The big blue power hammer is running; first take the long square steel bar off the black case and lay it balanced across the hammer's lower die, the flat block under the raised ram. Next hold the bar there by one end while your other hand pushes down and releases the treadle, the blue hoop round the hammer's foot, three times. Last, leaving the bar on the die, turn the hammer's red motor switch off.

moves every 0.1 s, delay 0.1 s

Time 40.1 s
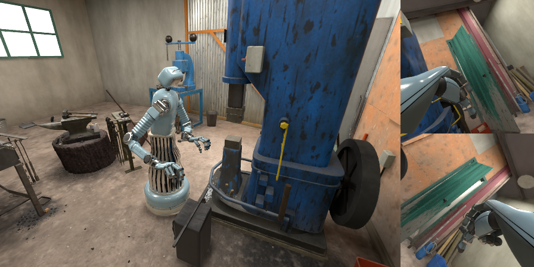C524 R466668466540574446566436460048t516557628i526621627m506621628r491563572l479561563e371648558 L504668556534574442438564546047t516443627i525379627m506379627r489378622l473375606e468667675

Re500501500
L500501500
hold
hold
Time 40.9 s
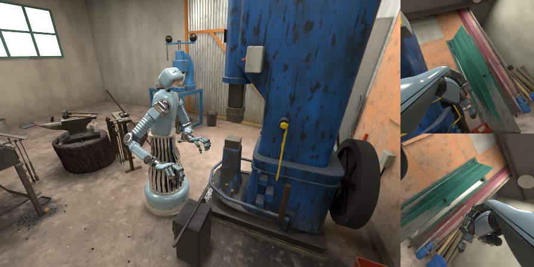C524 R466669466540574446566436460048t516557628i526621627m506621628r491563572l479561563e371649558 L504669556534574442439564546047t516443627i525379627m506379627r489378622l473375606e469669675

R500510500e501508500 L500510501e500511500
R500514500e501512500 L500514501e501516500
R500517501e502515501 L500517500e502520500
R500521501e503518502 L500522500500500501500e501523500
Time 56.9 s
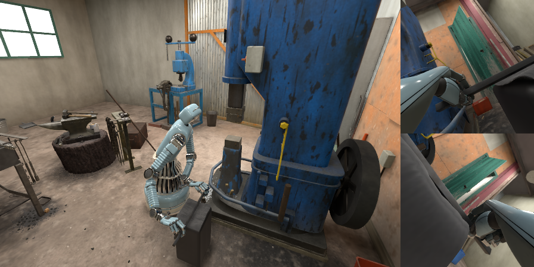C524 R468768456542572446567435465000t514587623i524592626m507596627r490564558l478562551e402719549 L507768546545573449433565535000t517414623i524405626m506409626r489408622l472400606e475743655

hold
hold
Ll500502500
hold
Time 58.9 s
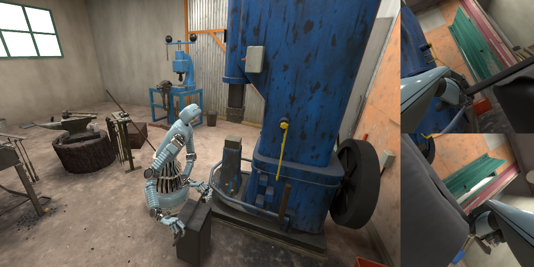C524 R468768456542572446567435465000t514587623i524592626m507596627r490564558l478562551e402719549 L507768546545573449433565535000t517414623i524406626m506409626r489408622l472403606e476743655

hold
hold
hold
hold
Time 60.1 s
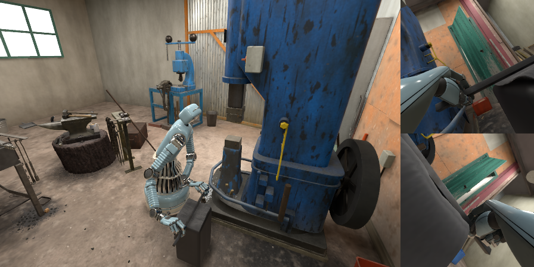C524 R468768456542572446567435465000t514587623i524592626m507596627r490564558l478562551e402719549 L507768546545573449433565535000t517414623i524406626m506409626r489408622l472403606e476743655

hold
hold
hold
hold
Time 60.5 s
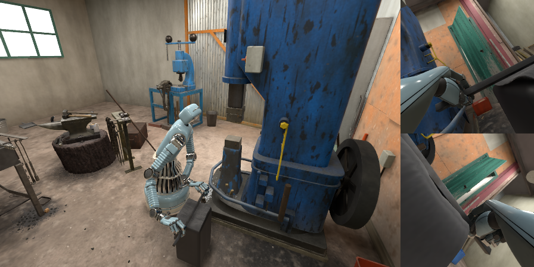C524 R468768456542572446567435465000t514587623i524592626m507596627r490564558l478562551e402719549 L507768546545573449433565535000t517414623i524406626m506409626r489408622l472403606e476743655

hold
hold
hold
hold
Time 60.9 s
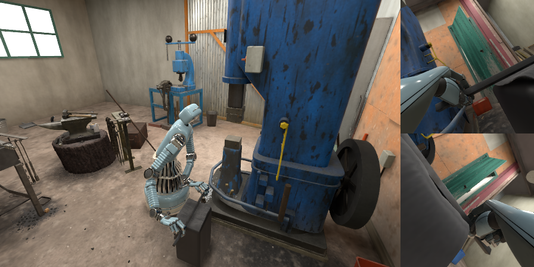C524 R468768456542572446567435465000t514587623i524592626m507596627r490564558l478562551e402719549 L507768546545573449433565535000t517414623i524406626m506409626r489408622l472403606e476743655

hold
hold
hold
hold
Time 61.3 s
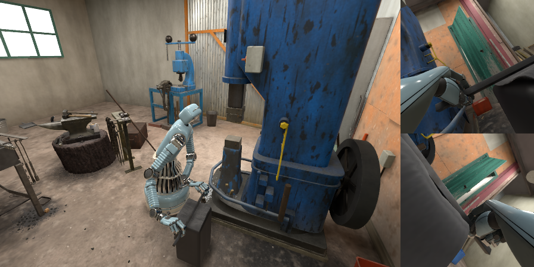C524 R468768456542572446567435465000t514587623i524592626m507596627r490564558l478562551e402719549 L507768546545573449433565535000t517414623i524406626m506409626r489408622l472403606e476743655

hold
hold
hold
hold
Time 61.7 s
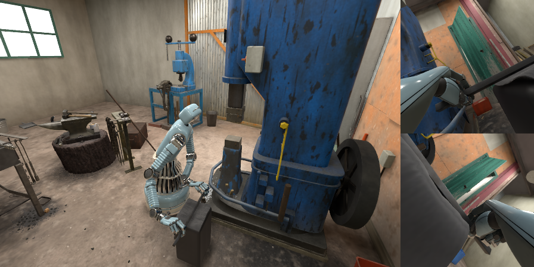C524 R468768456542572446567435465000t514587623i524592626m507596627r490564558l478562551e402719549 L507768546545573449433565535000t517414623i524406626m506409626r489408622l472403606e476743655

hold
hold
hold
hold
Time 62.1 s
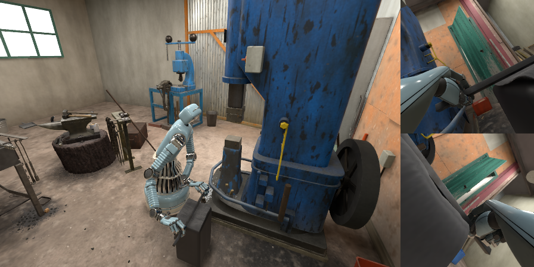C524 R468768456542572446567435465000t514587623i524592626m507596627r490564558l478562551e402719549 L507768546545573449433565535000t517414623i524406626m506409626r489408622l472403606e476743655

hold
hold
hold
hold
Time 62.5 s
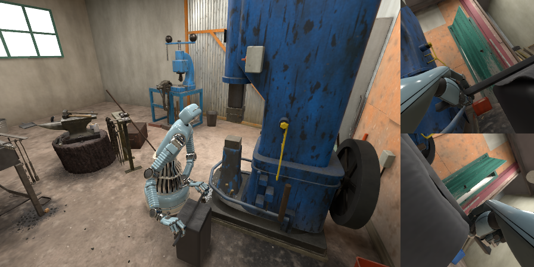C524 R468768456542572446567435465000t514587623i524592626m507596627r490564558l478562551e402719549 L507768546545573449433565535000t517414623i524406626m506409626r489408622l472403606e476743655

hold
hold
hold
hold
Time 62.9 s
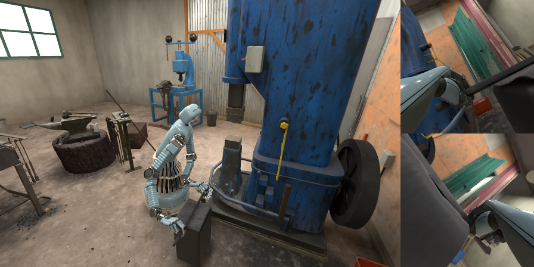C524 R468768456542572446567435465000t514587623i524592626m507596627r490564558l478562551e402719549 L507768546545573449433565535000t517414623i524406626m506409626r489408622l472403606e476743655

hold
hold
hold
hold
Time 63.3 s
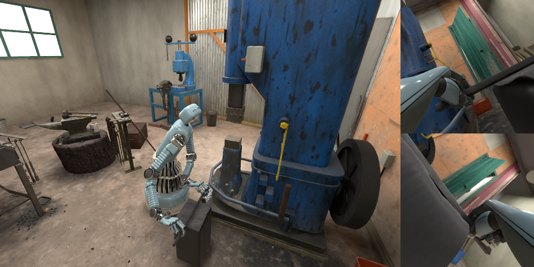C524 R468768456542572446567435465000t514587623i524592626m507596627r490564558l478562551e402719549 L507768546545573449433565535000t517414623i524406626m506409626r489408622l472403606e476743655

hold
hold
hold
hold
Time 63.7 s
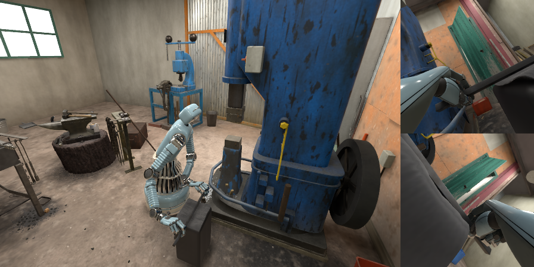C524 R468768456542572446567435465000t514587623i524592626m507596627r490564558l478562551e402719549 L507768546545573449433565535000t517414623i524406626m506409626r489408622l472403606e476743655

hold
hold
hold
hold
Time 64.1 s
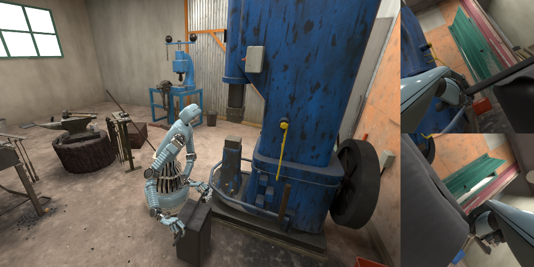C524 R468768456542572446567435465000t514587623i524592626m507596627r490564558l478562551e402719549 L507768546545573449433565535000t517414623i524406626m506409626r489408622l472403606e476743655

hold
hold
hold
hold
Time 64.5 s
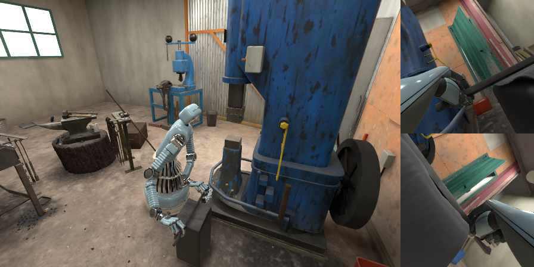C524 R468768456542572446567435465000t514587623i524592626m507596627r490564558l478562551e402719549 L507768546545573449433565535000t517414623i524406626m506409626r489408622l472403606e476743655

hold
hold
hold
hold
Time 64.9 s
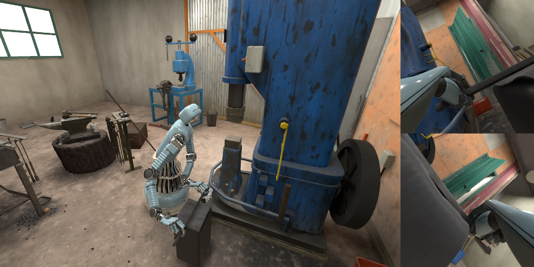C524 R468768456542572446567435465000t514587623i524592626m507596627r490564558l478562551e402719549 L507768546545573449433565535000t517414623i524406626m506409626r489408622l472403606e476743655

hold
hold
hold
hold
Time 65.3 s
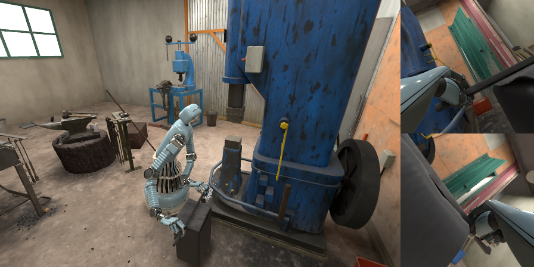C524 R468768456542572446567435465000t514587623i524592626m507596627r490564558l478562551e402719549 L507768546545573449433565535000t517414623i524406626m506409626r489408622l472403606e476743655

hold
hold
hold
hold
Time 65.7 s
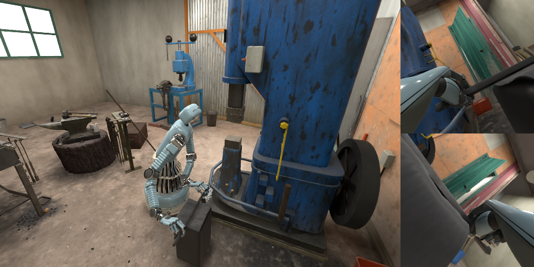C524 R468768456542572446567435465000t514587623i524592626m507596627r490564558l478562551e402719549 L507768546545573449433565535000t517414623i524406626m506409626r489408622l472403606e476743655

hold
hold
hold
hold
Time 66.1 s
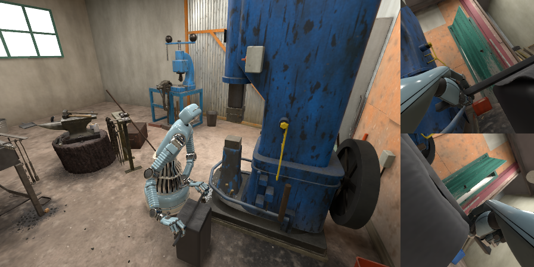C524 R468768456542572446567435465000t514587623i524592626m507596627r490564558l478562551e402719549 L507768546545573449433565535000t517414623i524406626m506409626r489408622l472403606e476743655

hold
hold
hold
hold
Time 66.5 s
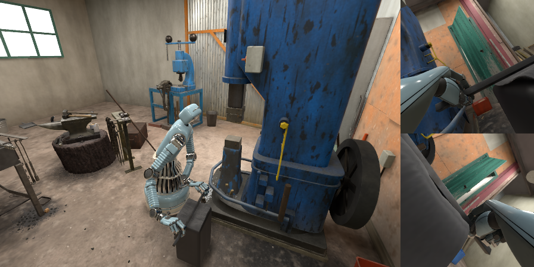C524 R468768456542572446567435465000t514587623i524592626m507596627r490564558l478562551e402719549 L507768546545573449433565535000t517414623i524406626m506409626r489408622l472403606e476743655

hold
hold
hold
hold
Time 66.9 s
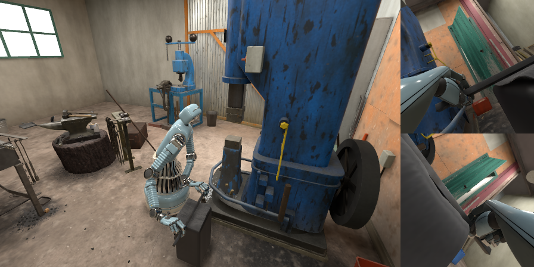C524 R468768456542572446567435465000t514587623i524592626m507596627r490564558l478562551e402719549 L507768546545573449433565535000t517414623i524406626m506409626r489408622l472403606e476743655

hold
hold
hold
hold
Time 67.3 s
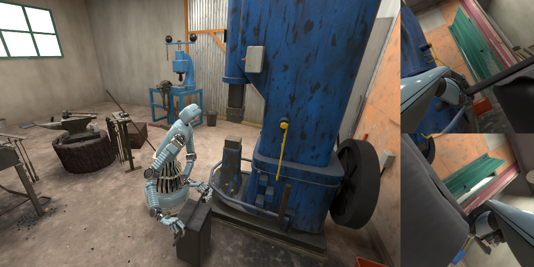C524 R468768456542572446567435465000t514587623i524592626m507596627r490564558l478562551e402719549 L507768546545573449433565535000t517414623i524406626m506409626r489408622l472403606e476743655

hold
hold
hold
hold
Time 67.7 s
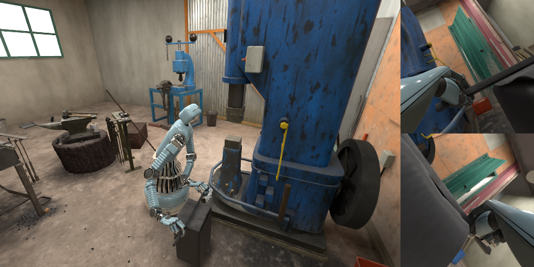C524 R468768456542572446567435465000t514587623i524592626m507596627r490564558l478562551e402719549 L507768546545573449433565535000t517414623i524406626m506409626r489408622l472403606e476743655

hold
hold
hold
hold
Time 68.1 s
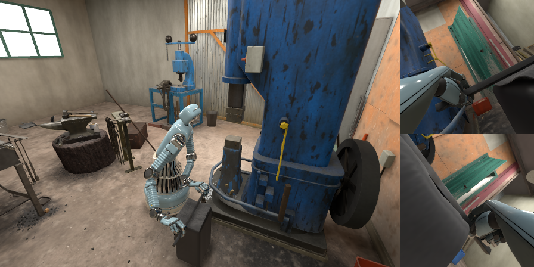C524 R468768456542572446567435465000t514587623i524592626m507596627r490564558l478562551e402719549 L507768546545573449433565535000t517414623i524406626m506409626r489408622l472403606e476743655

hold
hold
hold
hold
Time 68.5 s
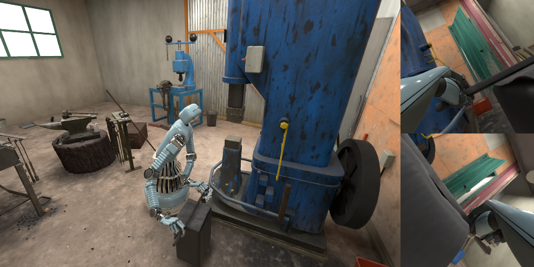C524 R468768456542572446567435465000t514587623i524592626m507596627r490564558l478562551e402719549 L507768546545573449433565535000t517414623i524406626m506409626r489408622l472403606e476743655

hold
hold
hold
hold
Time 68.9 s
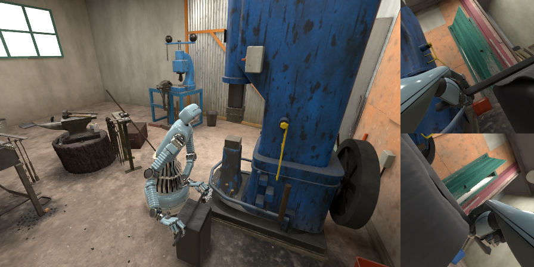C524 R468768456542572446567435465000t514587623i524592626m507596627r490564558l478562551e402719549 L507768546545573449433565535000t517414623i524406626m506409626r489408622l472403606e476743655

hold
hold
hold
hold
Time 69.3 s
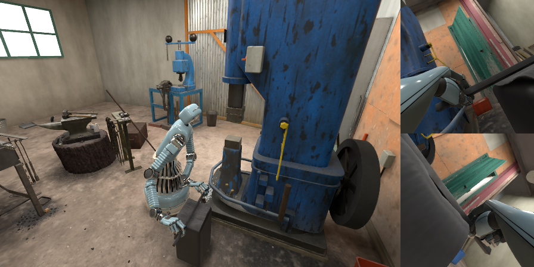C524 R468768456542572446567435465000t514587623i524592626m507596627r490564558l478562551e402719549 L507768546545573449433565535000t517414623i524406626m506409626r489408622l472403606e476743655

hold
hold
hold
hold
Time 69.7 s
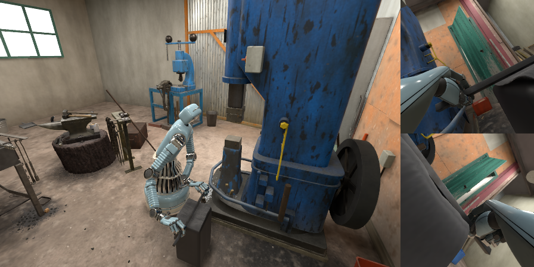C524 R468768456542572446567435465000t514587623i524592626m507596627r490564558l478562551e402719549 L507768546545573449433565535000t517414623i524406626m506409626r489408622l472403606e476743655

hold
hold
hold
hold
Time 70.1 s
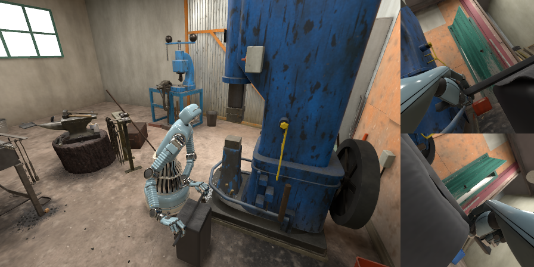C524 R468768456542572446567435465000t514587623i524592626m507596627r490564558l478562551e402719549 L507768546545573449433565535000t517414623i524406626m506409626r489408622l472403606e476743655

hold
hold
hold
hold
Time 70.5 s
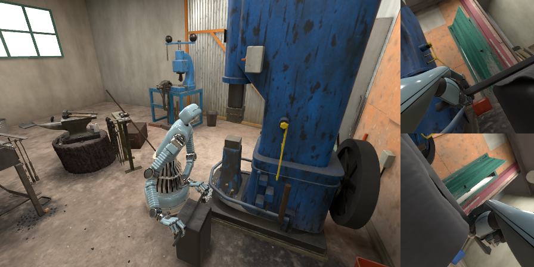C524 R468768456542572446567435465000t514587623i524592626m507596627r490564558l478562551e402719549 L507768546545573449433565535000t517414623i524406626m506409626r489408622l472403606e476743655

hold
hold
hold
hold
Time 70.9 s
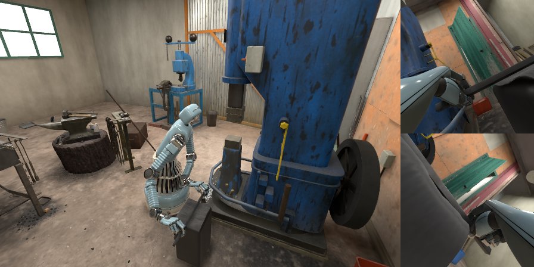C524 R468768456542572446567435465000t514587623i524592626m507596627r490564558l478562551e402719549 L507768546545573449433565535000t517414623i524406626m506409626r489408622l472403606e476743655

hold
hold
hold
hold
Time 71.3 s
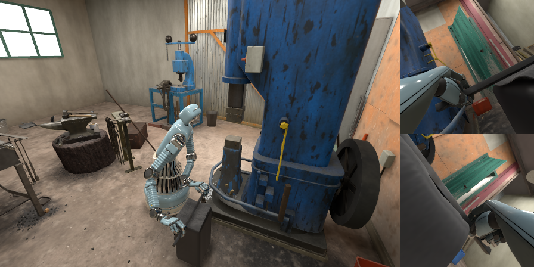C524 R468768456542572446567435465000t514587623i524592626m507596627r490564558l478562551e402719549 L507768546545573449433565535000t517414623i524406626m506409626r489408622l472403606e476743655

hold
hold
hold
hold
